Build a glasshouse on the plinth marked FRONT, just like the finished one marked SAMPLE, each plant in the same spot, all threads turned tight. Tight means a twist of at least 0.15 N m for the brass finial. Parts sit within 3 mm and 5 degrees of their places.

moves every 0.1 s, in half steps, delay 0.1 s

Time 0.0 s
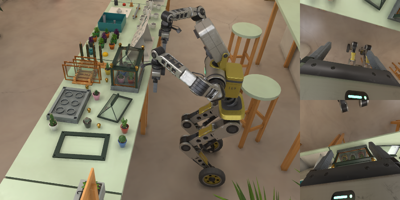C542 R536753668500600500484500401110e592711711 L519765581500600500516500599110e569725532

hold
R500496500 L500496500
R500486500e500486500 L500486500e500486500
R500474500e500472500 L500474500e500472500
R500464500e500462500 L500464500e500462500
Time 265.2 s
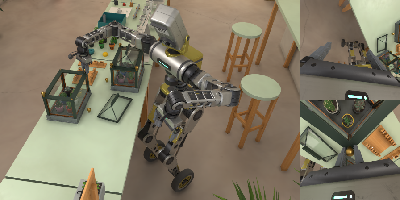C542 R407783637500600500438500578023e453734693 L521738469485597521443474578110e592704488

R500500500500606500500
R500500500500606500500
R500500500500606500500e500492500 Le499500502
R500498500500606500500
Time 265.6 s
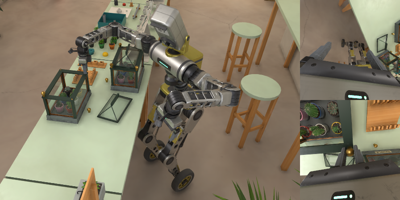C542 R407783637500600500512500599023e453734693 L521738469485597521443474578110e592704488

R500498500500606500500
R500498500500606500500
R500498500500606500500
R500498500500606500500
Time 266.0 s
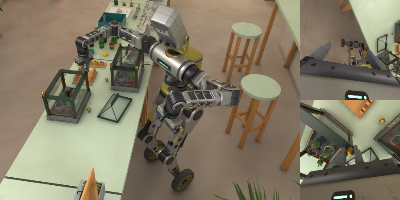C542 R407783638500600500580500560023e453734693 L521738470485597521443474578110e592704488

R500498500500606500500
R500498500500598500500
R500498500500560500500
R500498500500522500510
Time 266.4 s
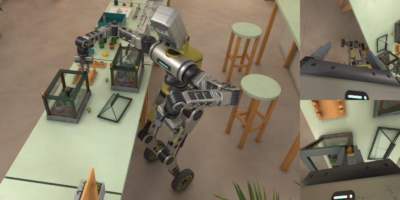C542 R407783638500600500599500487023e453734693 L521738469485597521443474578110e592704488

hold
hold
hold
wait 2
R501500498500454500500
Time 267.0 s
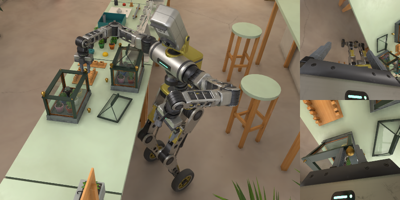C542 R407783638500600500597500477033e453734693 L521738469485597521443474578110e592704488

R500500500500410500500
R500502500500396500500
R502502501500396500500
R500500500500394500500
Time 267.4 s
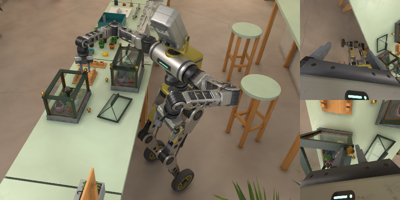C542 R407783637500600500595500530033e453734693 L521738469485597521443474578110e592704488

R500498500500394500500e499496502
R500500500500394500500 Le499506497
R500500500500394500500
R500500500500396500500
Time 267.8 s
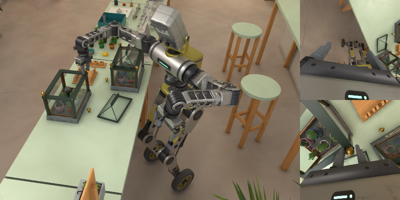C542 R407783637500600500545500589033e453734693 L521738470485597521443474578110e592704488

R500500500500396500500e501494503
R500500500500394500500
R500500500500394500500
R500502500500394500500
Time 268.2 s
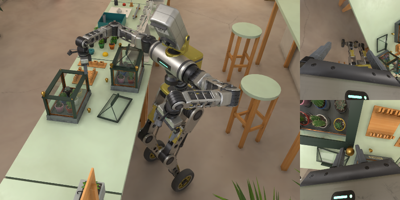C542 R407783637500600500468500595033e453734693 L521738470485597521443474578110e592704488

R500500500500394500500
R500500500500396500500
R500500500500396500500
R500500500500394500500
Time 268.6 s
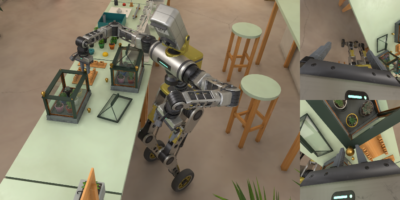C542 R407783637500600500410500543033e453734693 L521738469485597521443474578110e592704488

R500500500500394500500
R500500500500394500500
R500500500500394500500
R500500500500396500500
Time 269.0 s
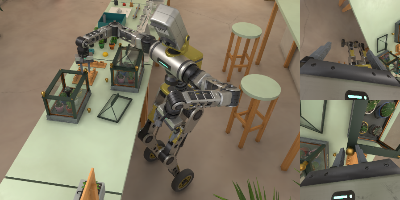C542 R407783637500600500406500465033e453734693 L521738469485597521443474578110e592704488

R500500500501396498500e500494500 Le499500502
R499500502501394498500
R498498499500394500500
R500500500500394500500
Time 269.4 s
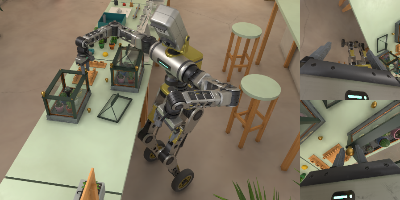C542 R407783637500600500459500409033e453734693 L521738469485597521443474578110e592704488

R500500500500394500500
R500500500500396500500
R500500500500402500500
R502500501500438500500
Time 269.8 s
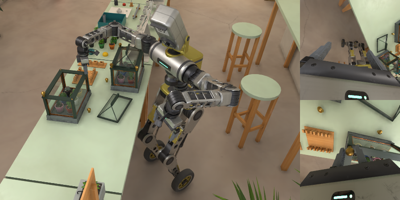C542 R407783637500600500537500407033e453734693 L521738469485597521443474578110e592704488

hold
R500500500
R498500499500500500482
hold
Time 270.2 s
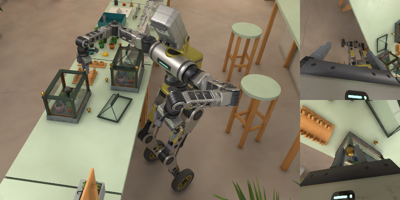C542 R407783638500600500561500421033e453734693 L521738469485597521443474578110e592704488

R500500500
hold
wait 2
R500500500500544500500
R500500500500586500500
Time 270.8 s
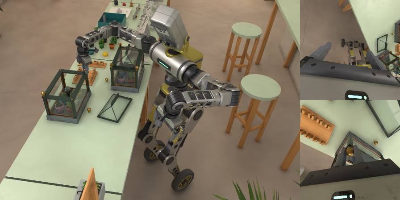C542 R407783637500600500561500421023e453734693 L521738469485597521443474578110e592704488

R500500500500600500500
R500500500500602500500
R500500500500604500500e500494500
R500500500500604500500
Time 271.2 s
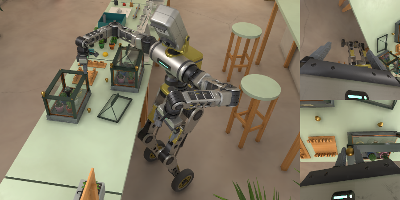C542 R407783637500600500495500400023e453734693 L521738469485597521443474578110e592704488

R500500500500602500500
R500500500500602500500
R500500500500602500500
R500500500500602500500
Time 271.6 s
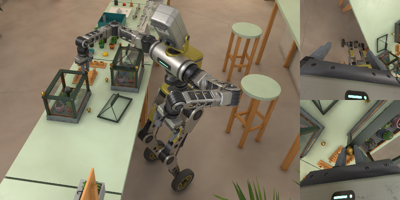C542 R407783637500600500427500432023e453734693 L521738469485597521443474578110e593704488

R500500500500602500500
R500500500500604500500
R500500500500604500500
R500500500500602500500
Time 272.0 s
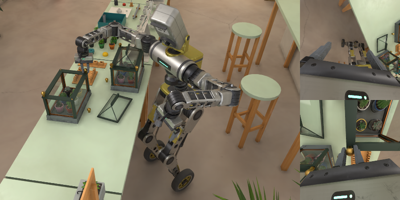C542 R407783637500600500400500503023e453734693 L521738469485597521443474578110e593704488

R500500500500602500500
R500500500500602500500
R500500500500602500500e502494501 Le499500502
R500500500500604500500
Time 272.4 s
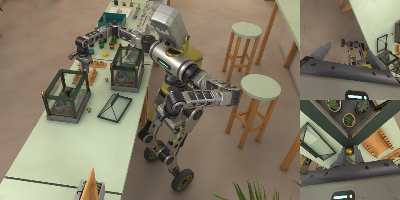C542 R407783637500600500431500572023e453734693 L521738469485597521443474578110e593704488

R500500500500604500500
R500500500500602500500
R500500500502602501500
R500500500500602500500
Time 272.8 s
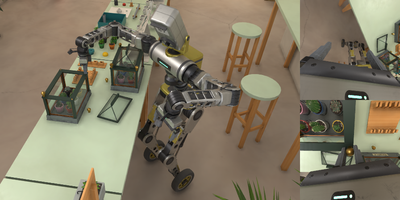C542 R407783637500600500501500600023e453734693 L521738469485597521443474578110e592704488

R500500500500604500500
R500500500500604500500
R500500500500604500500
R499500502500602500500
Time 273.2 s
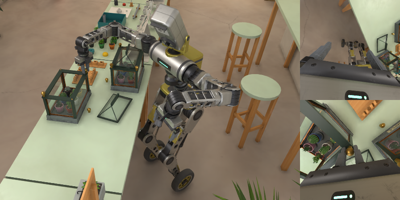C542 R408783637500600500571500571023e453734693 L521738469485597521443474578110e592704488

R499500502500592500500
R502500501500580500500
R500500500502566501500
R501500503500552500500e500492500 Le499500502
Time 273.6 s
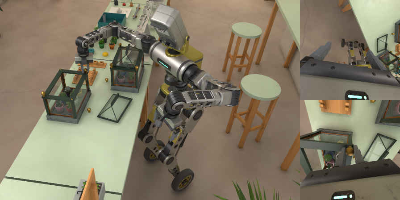C542 R407783637500600500599500511024e453734693 L521738469485597521443474578110e593704488

R500500500500538500500 Le499508497
R500498500500528500500
R500498500500516500500
hold
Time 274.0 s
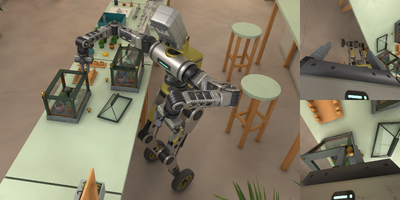C542 R407783637500600500598500481023e453733693 L521738469485597521443474578110e592705488

hold
R500500500500502500490
hold
R500500500500502500510
hold
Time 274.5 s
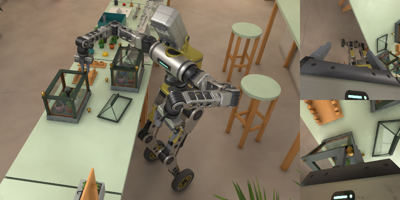C542 R407783637500600500598500479026e453733693 L521738469485597521443474578110e592705488

hold
hold
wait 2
R500490500
R502478501
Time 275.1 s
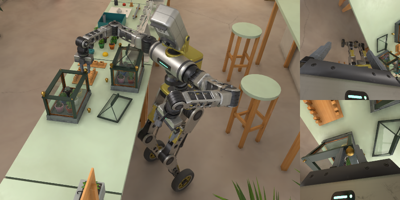C542 R407783638500600500598500478033e453733693 L521738469485597521443474578110e592705488

R500462504500494500500
R500452512503484499500
R497458526505466498500
R495474541507448499512
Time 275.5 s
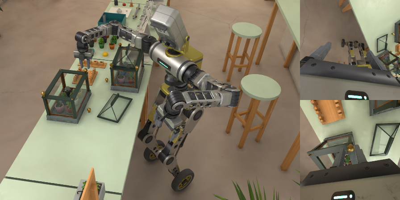C542 R407774639500600501599500487033e453732693 L521738469485597521443474578110e592705488

R490500554511428501500
R483522562514412503500
R476534562513406505500
R470538557512404507500
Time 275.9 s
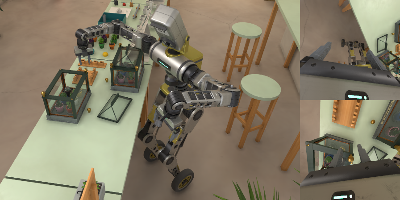C542 R404775651495600509590500543045e456732697 L521738469485597521443474578110e592705488

R466540548510404510500
R465540538509404512500
R464540528507404513500
R467538518504404514500
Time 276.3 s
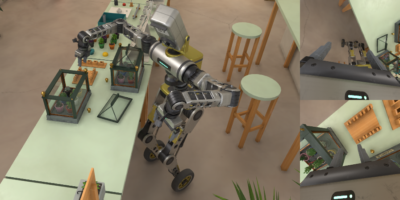C542 R397784661482598508539500592045e462733702 L521738469485597521443474578110e592705488

R473538508501404514500
R480538498499404513500
R492540493497404514500e521502516
R504538489495404513500e519504515
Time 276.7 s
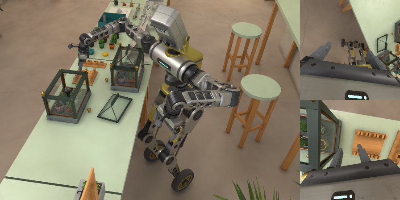C542 R392793662472596490468500595045e467732706 L521738469485597521443474578110e592705488

R517536487491406511500e516502512
R527536488490408510500e511500509
R541538493489408508500e508502507
R554536498487406507500e504504505
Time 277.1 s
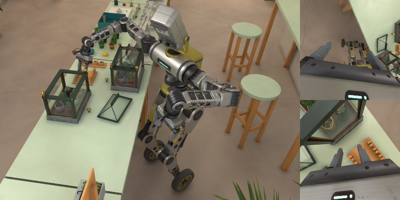C542 R396801660480592466414500552045e471733708 L521738470485597521443474578110e592705488

R566536510486406504500e501504503
R575538522487404502500e495504497
R583538535487404499500e491504495
R589538550487404495500e486504492
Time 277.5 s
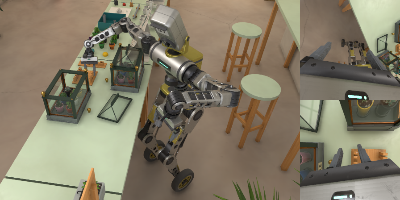C542 R411809663508588453401500483045e471733708 L521738469485597521443474578110e592705488

R581534560490412494500e484504491
R569530562490424494500e484504491
R550522549494446494500e488504493
R531514534497466496500e491502495
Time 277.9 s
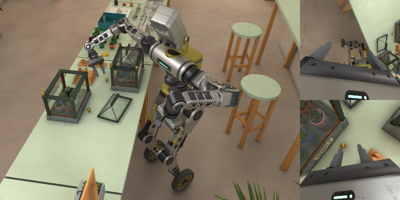C542 R428817676539583460429500430045e468734707 L521738469485597521443474578110e592705488

R515506518499482497500e495500497
Re497500498
hold
hold
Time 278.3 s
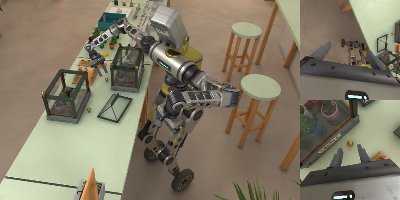C542 R431818679545582464437500422045e467734706 L521738469485597521443474578110e592705488

hold
R501506498
R507514495
R515528490
R520536486
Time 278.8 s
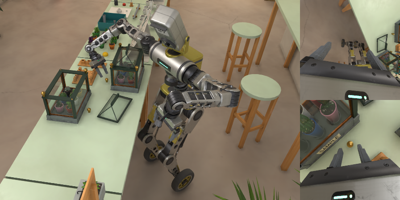C542 R432820678545582464437500422045e467735706 L521738469485597521443474578110e592705488

R519536483
R517532487
R512522491
R506512494
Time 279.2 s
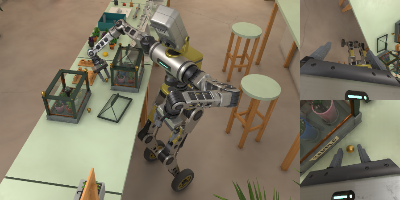C542 R436827675545582464437500422045e465735705 L521738469485597521443474578110e592705488

hold
hold
R500500500499500502460
R500500500499500502460
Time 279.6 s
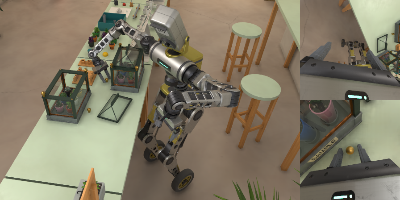C542 R436828674545582464437500422045e465736704 L521738469485597521443474578110e592705488

R500500500500500500466
hold
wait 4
R500490500
R498480499
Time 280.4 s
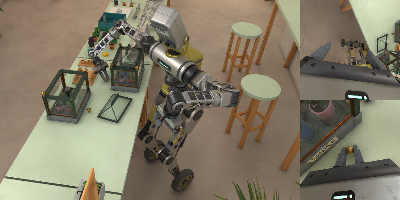C542 R436828674544582464437500422023e465736704 L521738469485597521443474578110e592705488

R491464495500504500500
R482448487500510500500
R464432475500518500500
R445424462500526500500
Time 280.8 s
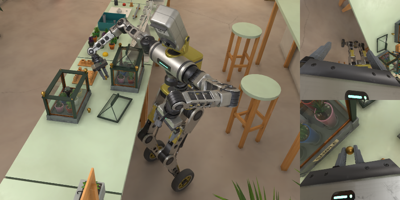C542 R434821673543582462434500425023e468734707 L521738470485597521443474578110e592705488

R428422453500532500500
R418422449500536500500
R412422448498538499500
R410424452498540499500
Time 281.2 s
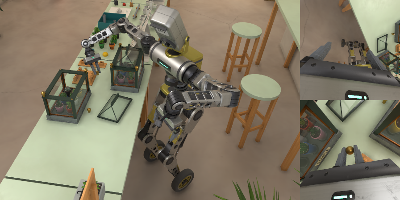C542 R419804663533582454419500442023e467734706 L521738469485597521443474578110e592705488

R408424455500540500500
R409424458500538500500
R405428460499540502500
R400434462501542503500
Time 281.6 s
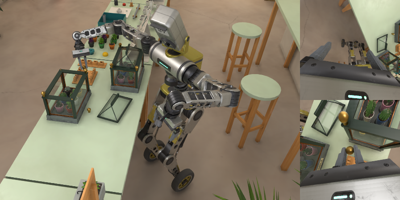C542 R399787654518582446405500468023e459735700 L521738470485597521443474578110e592705488

R393446462502544501500e447490443 Le500500500
R391462466500544500500
R405484474499538502500
R427506482501530503500
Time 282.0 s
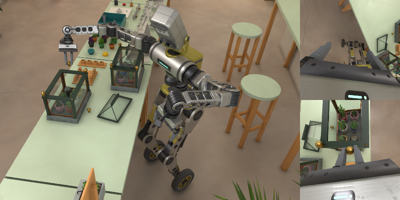C542 R377775646500582443400500500023e448733687 L521738469485597521443474578110e592705488

R453514490501520503500
R477516496502510501500
R493512501
hold
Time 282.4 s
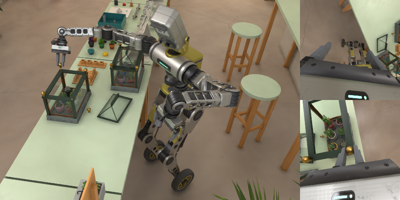C542 R366776643491582444401500516023e443734679 L521738469485597521443474578110e592705488

hold
R500500500
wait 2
R500502500
R500506500
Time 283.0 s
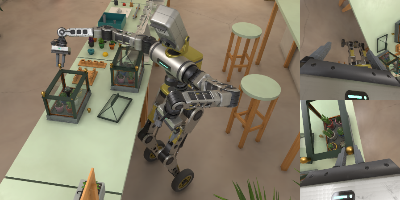C542 R365777643491582444401500516023e443734679 L521738469485597521443474578110e592705488

R498510499
R498510499
R500512500
R502512501
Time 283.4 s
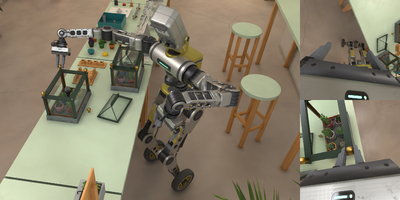C542 R365779643491582444401500516023e442734678 L521738469485597521443474578110e592705488

R501510503
R500508500
R500506500
hold
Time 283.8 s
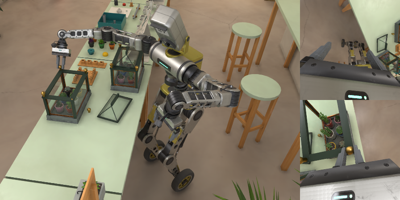C542 R365781643490582444401499516023e443735678 L521738469485597521443474578110e592705488

R500506500500500500500
hold
hold
R500500500
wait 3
R500500500500500500510
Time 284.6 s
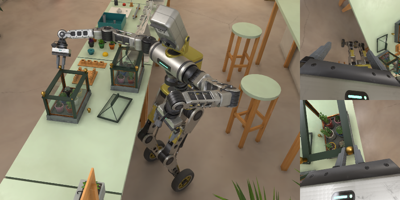C542 R365781643490582444401499516023e443735679 L521738469485597521443474578110e592705488

hold
hold
hold
R500502500
R500504500507500499500
